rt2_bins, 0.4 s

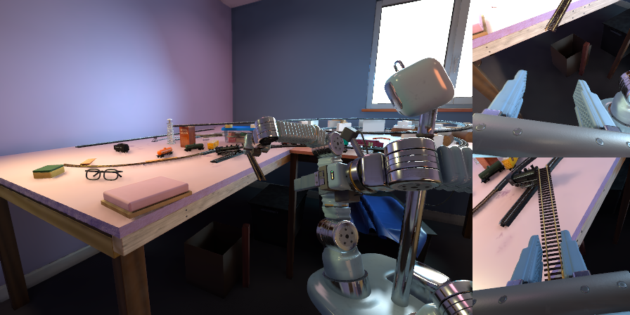R 299 -461 977, -19 -86 -47, -94 30 -17, 28. L 367 -19 971, 9 -90 -43, -96 3 -26, 66. Camera 756 407 1162, -40 -89 -21, -91 41 -1

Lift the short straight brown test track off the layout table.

0 171 154 133 140 141 184 254 116 99 133 100 151 154 76
